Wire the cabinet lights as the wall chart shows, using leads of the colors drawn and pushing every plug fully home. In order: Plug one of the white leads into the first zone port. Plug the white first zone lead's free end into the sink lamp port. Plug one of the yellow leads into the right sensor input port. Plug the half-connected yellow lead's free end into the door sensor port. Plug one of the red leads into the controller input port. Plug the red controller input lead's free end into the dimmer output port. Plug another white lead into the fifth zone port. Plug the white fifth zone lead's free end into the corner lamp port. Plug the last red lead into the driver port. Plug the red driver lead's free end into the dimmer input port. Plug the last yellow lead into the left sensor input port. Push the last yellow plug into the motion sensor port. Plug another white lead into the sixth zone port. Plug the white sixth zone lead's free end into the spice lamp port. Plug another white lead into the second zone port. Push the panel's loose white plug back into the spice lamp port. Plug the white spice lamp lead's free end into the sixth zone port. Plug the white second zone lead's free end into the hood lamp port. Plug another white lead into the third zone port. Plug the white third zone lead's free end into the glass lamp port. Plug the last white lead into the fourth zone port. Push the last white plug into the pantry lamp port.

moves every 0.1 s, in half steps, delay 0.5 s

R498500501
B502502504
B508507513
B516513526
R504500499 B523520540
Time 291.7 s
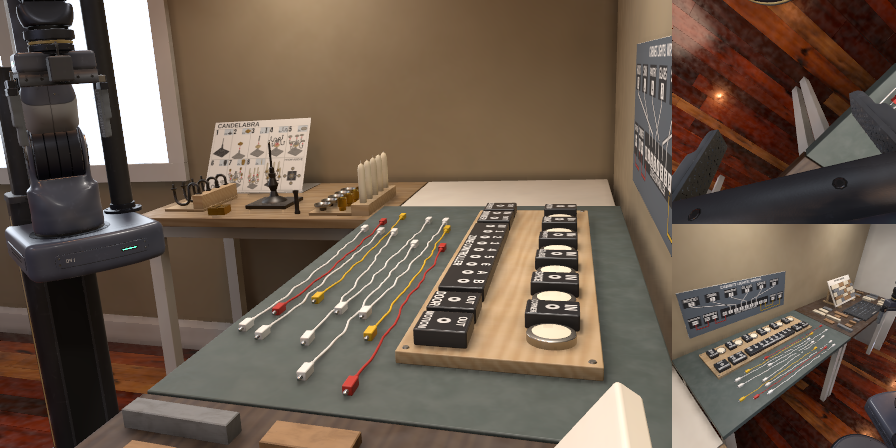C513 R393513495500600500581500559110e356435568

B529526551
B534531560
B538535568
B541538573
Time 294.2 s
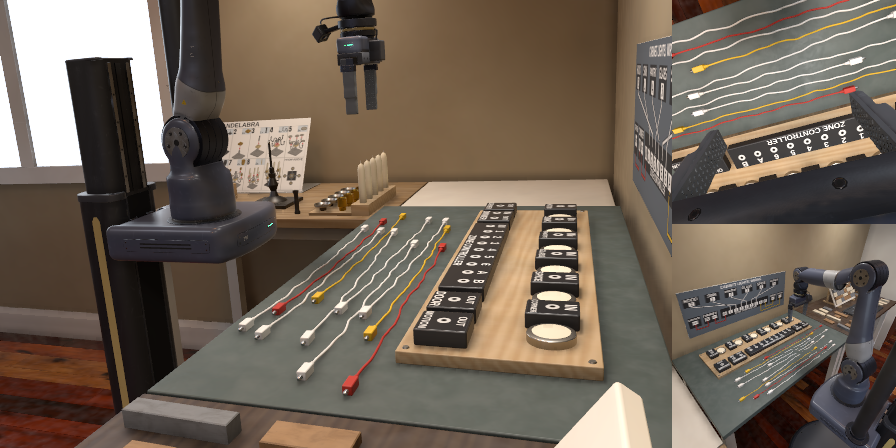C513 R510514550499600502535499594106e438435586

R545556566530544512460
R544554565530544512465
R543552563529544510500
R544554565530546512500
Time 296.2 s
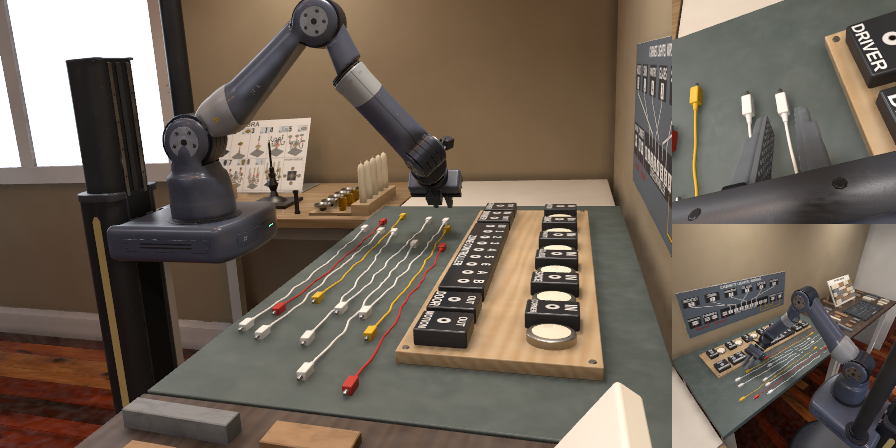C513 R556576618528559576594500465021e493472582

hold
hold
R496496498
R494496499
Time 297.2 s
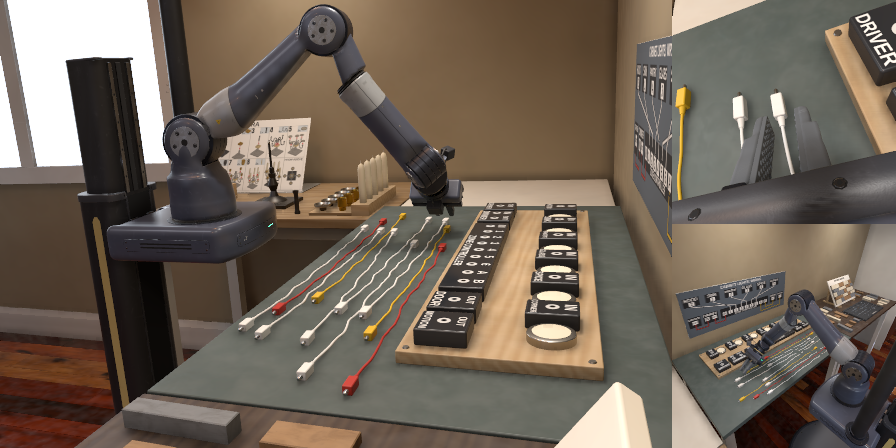C513 R556579619528559576594500465021e494474582

R505526535
R506524526
R502516516
R499508506
hold
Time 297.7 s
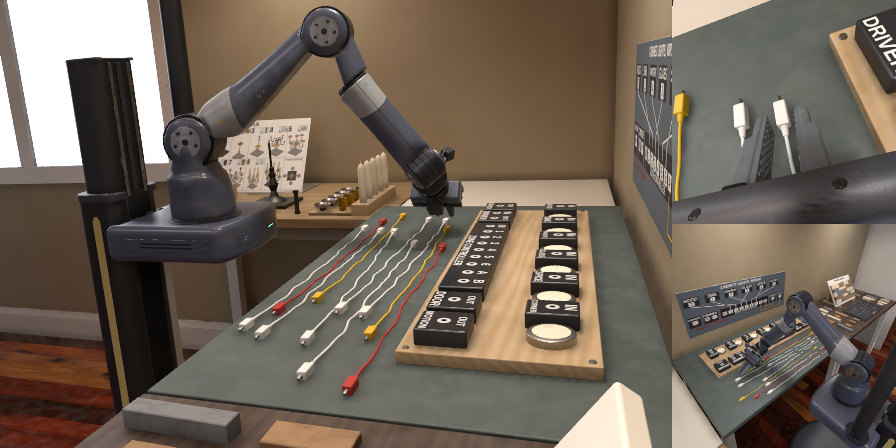C513 R557581624529559576593500464021e496475585

hold
R499498498500500500479
hold
hold
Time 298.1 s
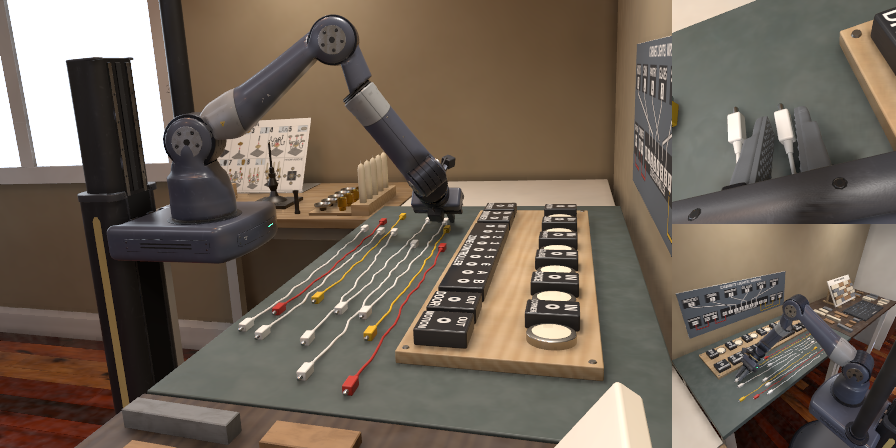C513 R558585628529559576593500464021e498479588

hold
R497494500
R497478500
R498458497496500501500
R498436488481498505500
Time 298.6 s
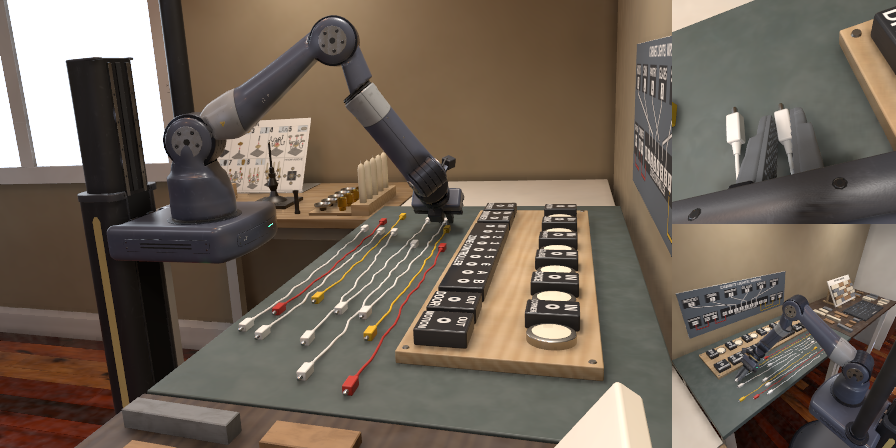C513 R558585628529559576593500464013e498479588

R500422477468496508500
R502418452456494512500
R505426427448494516500
R504436412447496517500
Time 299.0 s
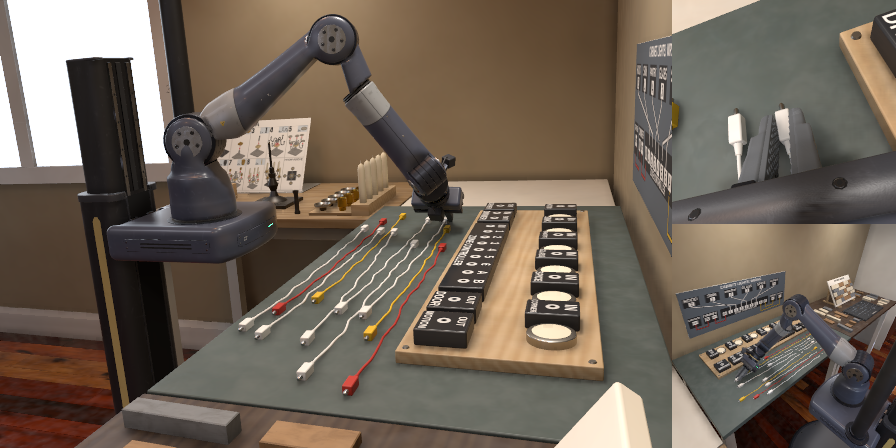C513 R558582628529559575593500464012e496475588

R503446411446496515500
R503450411444494517500
R502452413444494517500
R508454414444494517500
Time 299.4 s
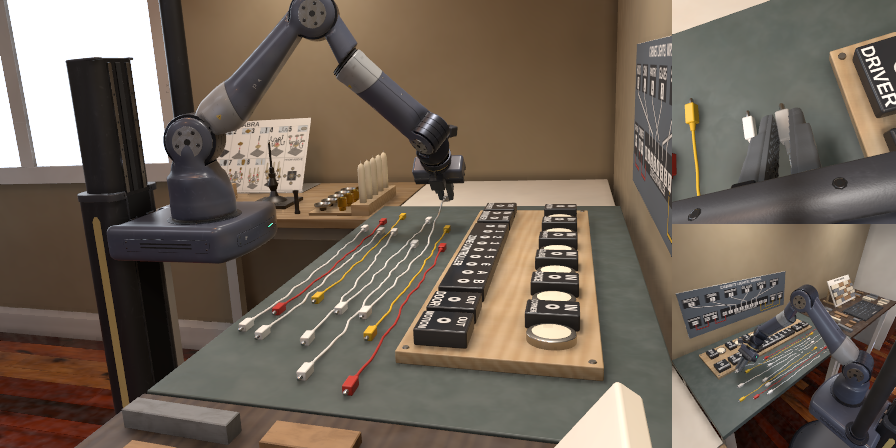C513 R559566621522578558595498467012e485461591

R512458413444494517500
R522472408444496517500
R529488408444496517500
R533516410444494517500
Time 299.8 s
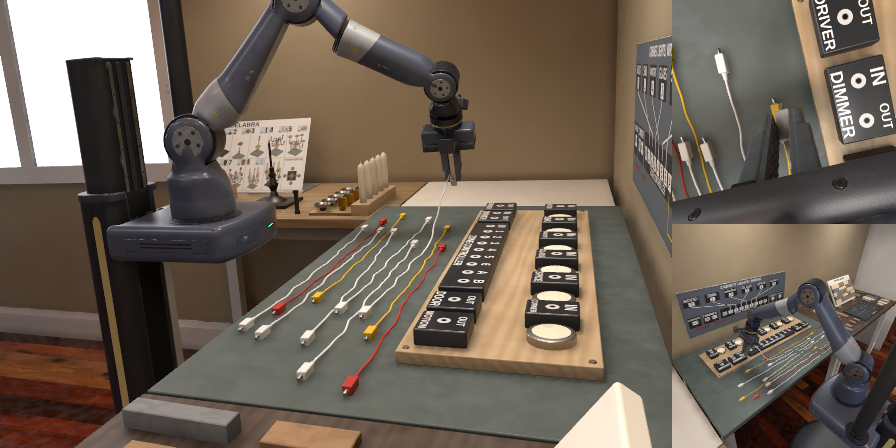C513 R560555602510597523596496472012e481457592

R531544417444494517500
R516570436450494514500
R501584456460494511500
R493574472478496507500
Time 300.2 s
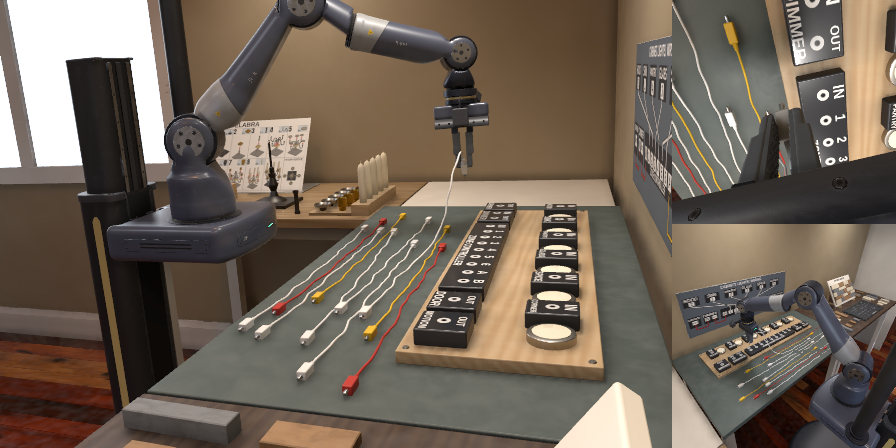C513 R564547583499599483597497476012e487463594

R492558481
R493538488
R495522494
R498510497
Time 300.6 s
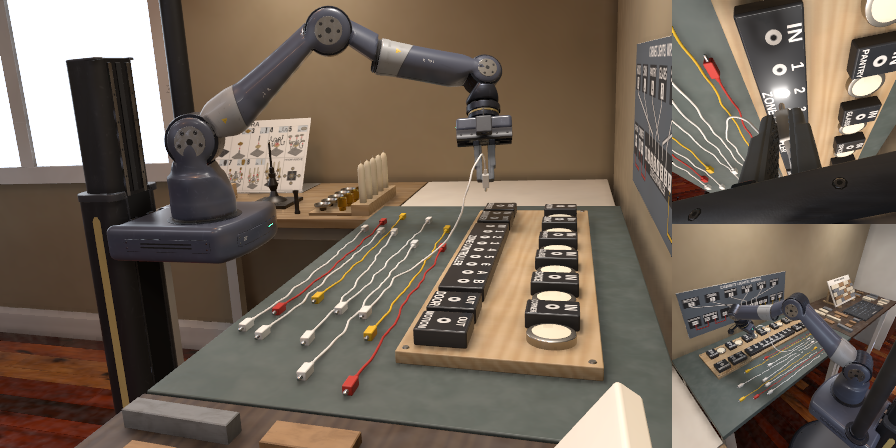C513 R570559567490583445598499481012e498478597

hold
hold
hold
R497500500
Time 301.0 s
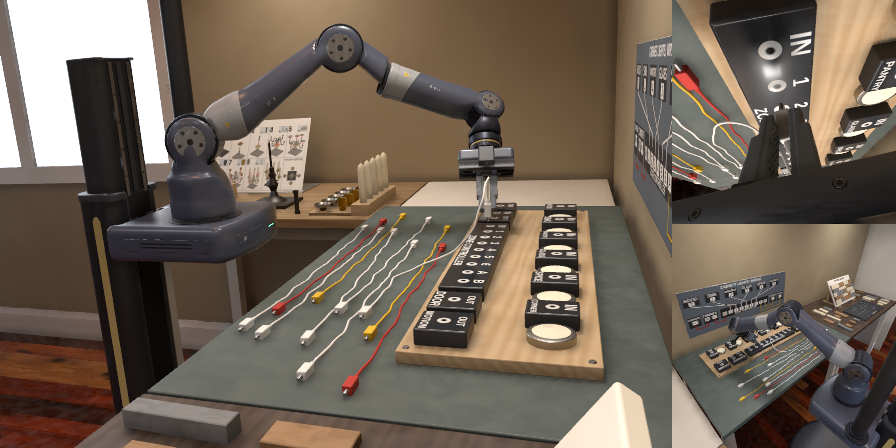C513 R569568564489581442598500482012e501483597

R498504501
R498508501
R498510501
R498510501
R497510500
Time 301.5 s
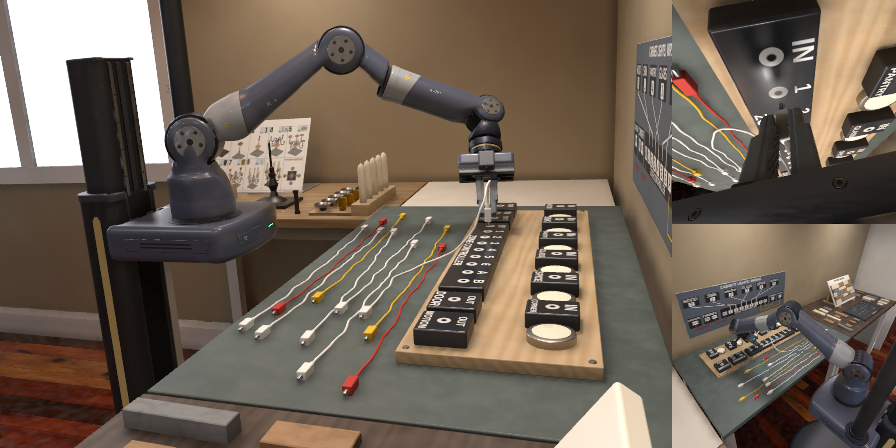C513 R569569564489581442598500482012e501483596

R497510500
R497512500
R498514501
R498516501
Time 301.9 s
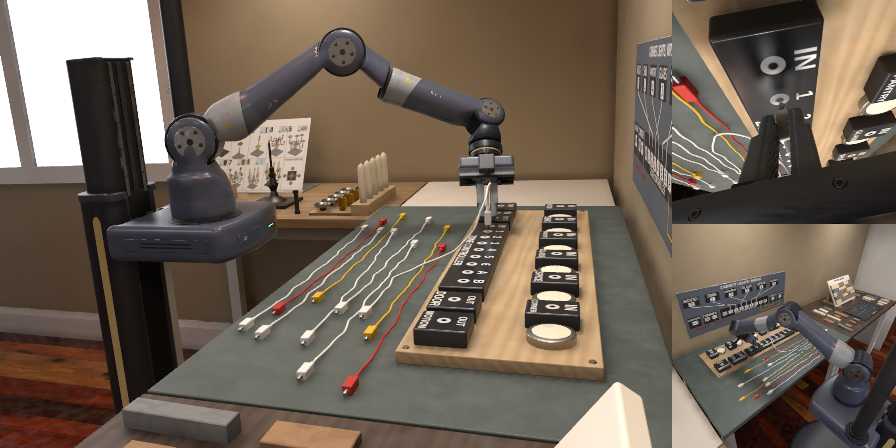C513 R569572564489581442598500482012e501485597

R497518500502500499500
R497520500
hold
R499506498
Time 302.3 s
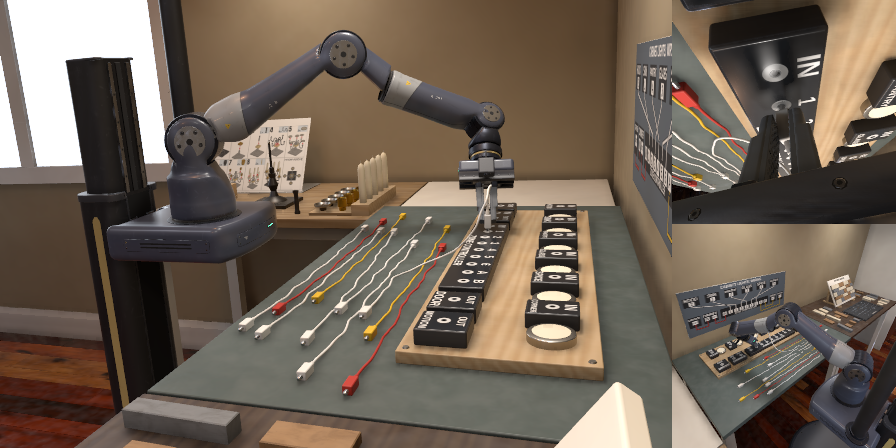C513 R569573564489580442598500481012e502486597

R499502498
R499498498
hold
hold
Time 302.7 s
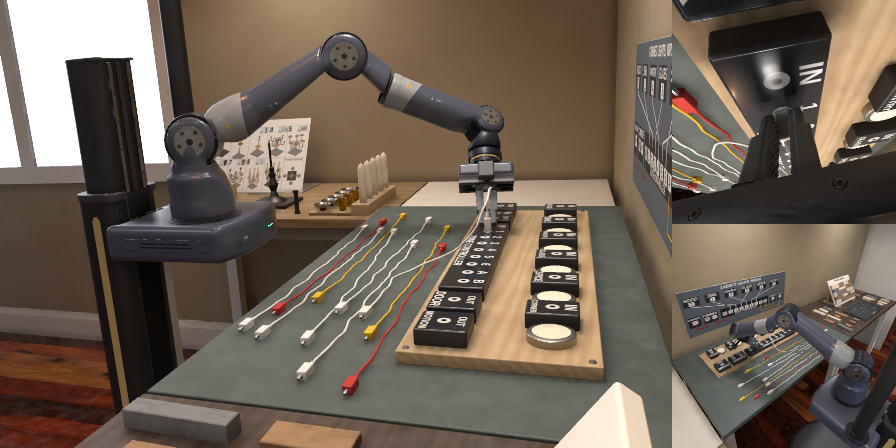C513 R569574564489580441598500481012e502487597

R498498501502500499510
R498498501500500500509
hold
hold
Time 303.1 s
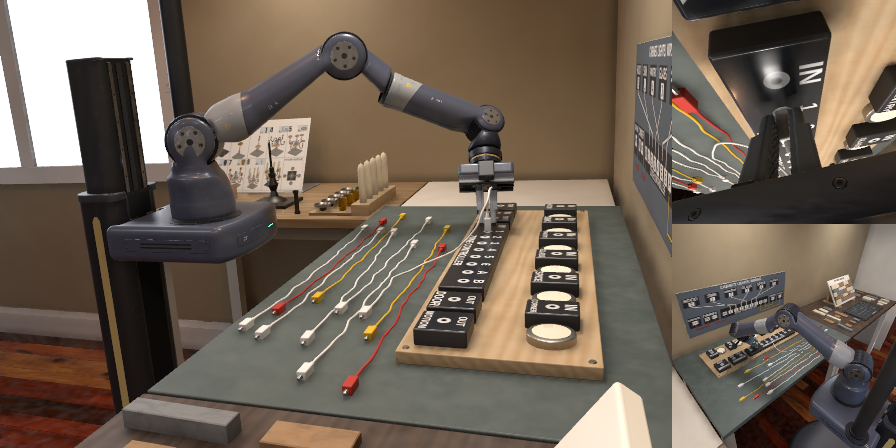C513 R569574564489581442598500481012e502486597

R498488501
R501470507
R501450514504492499500
R501432520509480498500
R502420522514466499500
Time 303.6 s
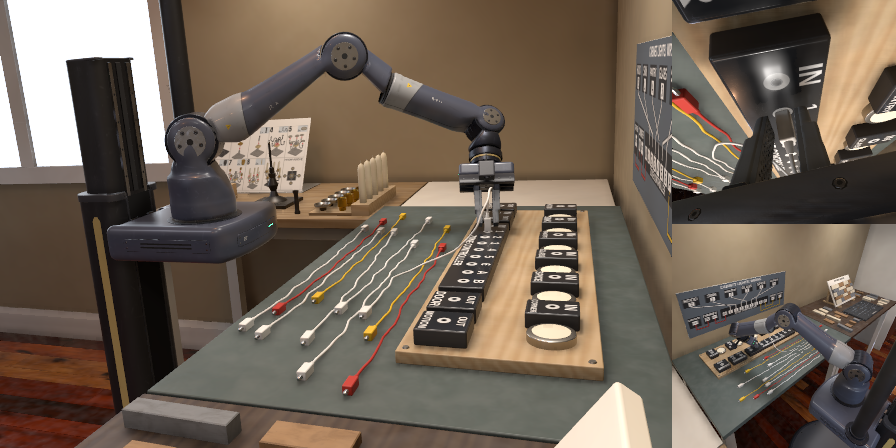C513 R569574565489581442598500481021e502486597

R502416522518456501500
R491422507521450501500
R473434486522446502500
R458456464522446505500
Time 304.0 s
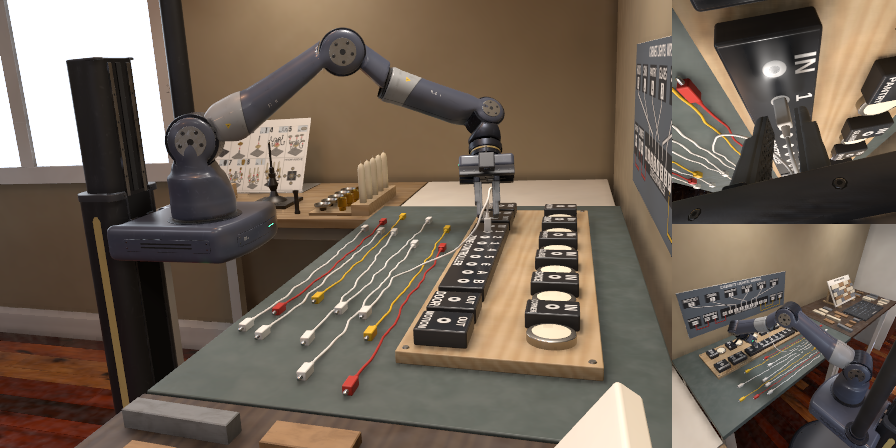C513 R570565568493582444599500488021e498479598

R451480452522448508500
R451494445522448511500
R452498446520448512500
R453500448520448515500
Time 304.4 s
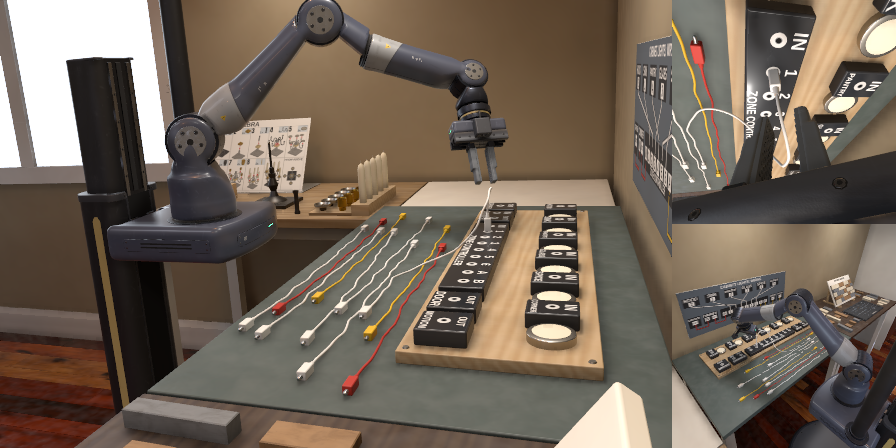C513 R569550570509589455598500520021e485461595

R454500449518448516500
R456502448518448519500
R454506449515446522500
R457510453513448523500
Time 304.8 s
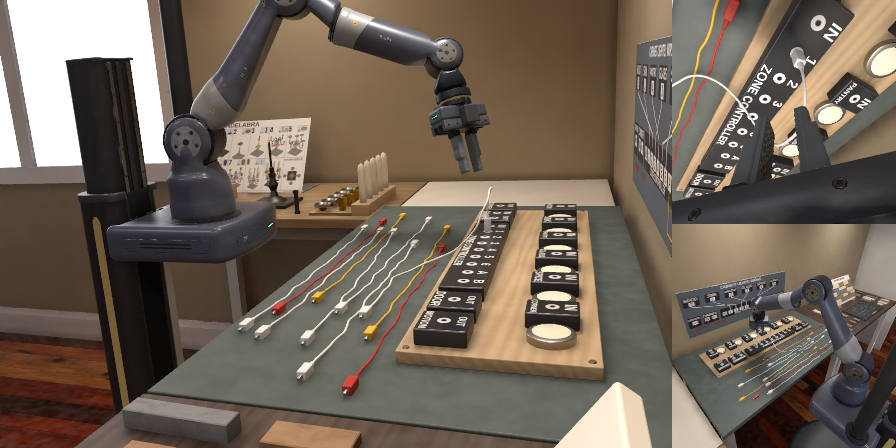C513 R558546558517596478580500560021e474452585

R457512453512448524500
R458516454508448527500
R458518454504448527500
R459520456502450529500
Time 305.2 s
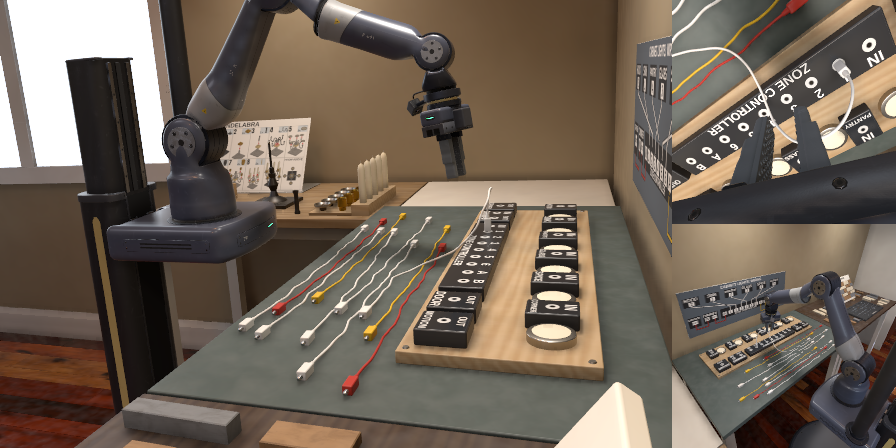C513 R549547547508600495551500586021e472452576

R459520456501450527500
R458520454498450530500
R458520454495450529500
R459520456493450529500
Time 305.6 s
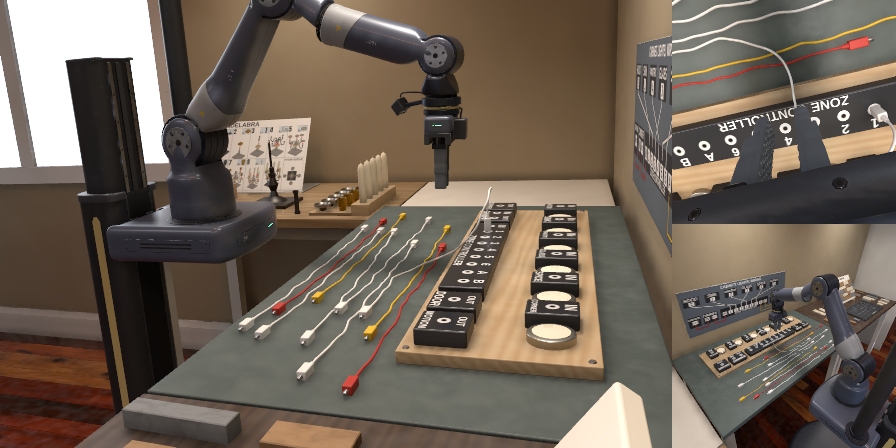C513 R541550538492600502519500598021e476458568

R458520457488450527500
R457520455486450527500
R457520453483452527500
R457522450482452525500
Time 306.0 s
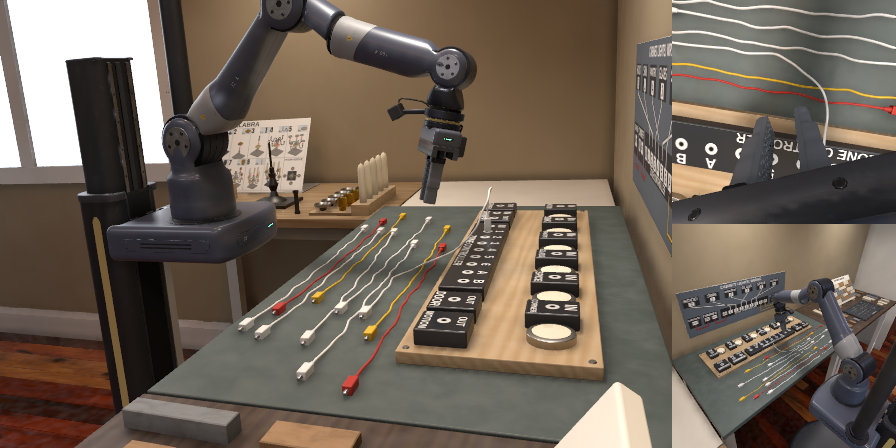C513 R531555527469595493476500597021e481464565

R456522451480452523500
R453524448476450522500
R452526446474450518500
R456532448474454516500
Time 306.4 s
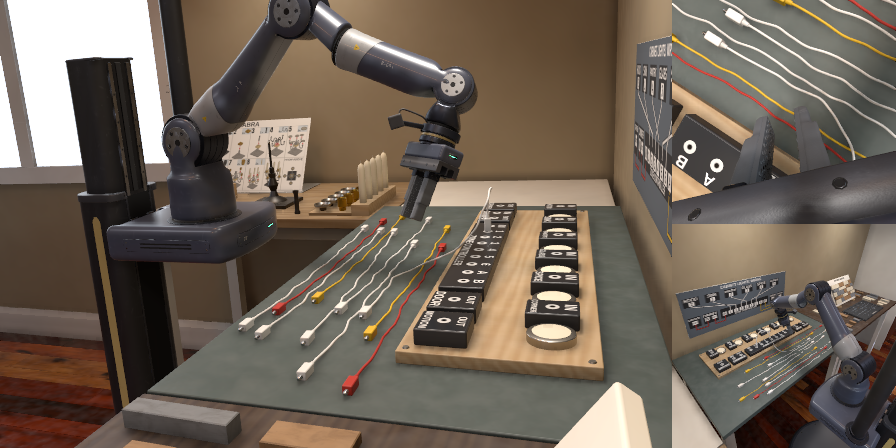C513 R524559518458587473446500584021e483466565

R464538455476460512500
R473542463481470508500
R479542471490482503500
R485536478496492501500
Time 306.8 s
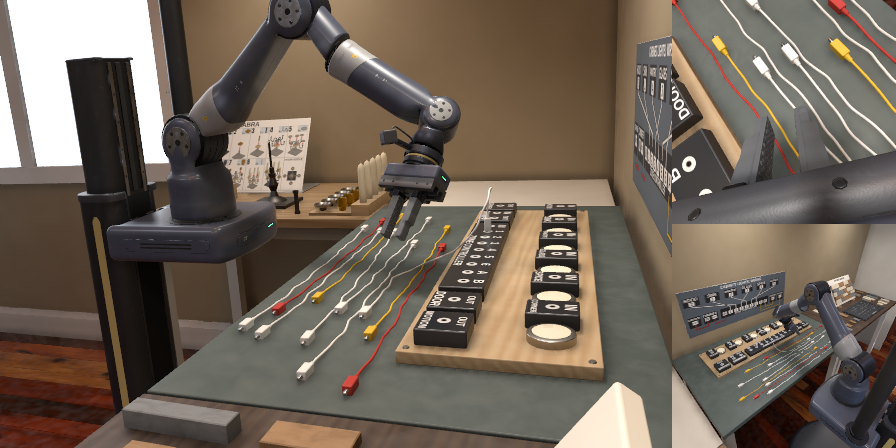C513 R513566505460571441417500556021e482465565

R492524486
R495512494
hold
hold
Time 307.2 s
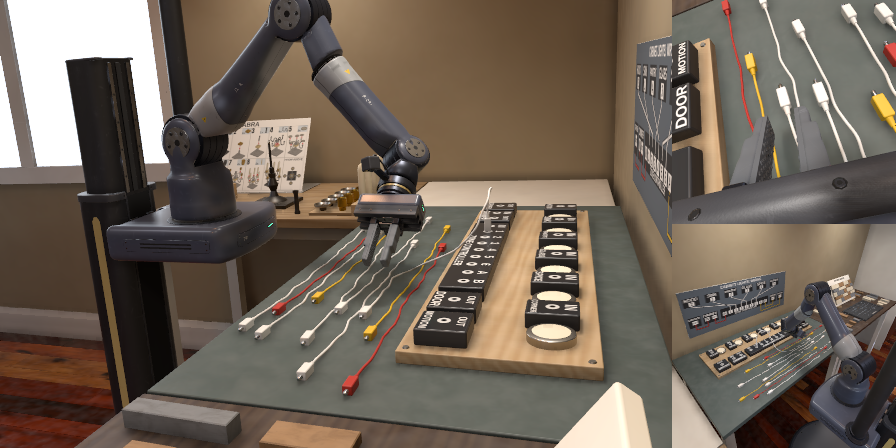C513 R508573497470560425407500537021e484469562

hold
hold
R498500501
hold
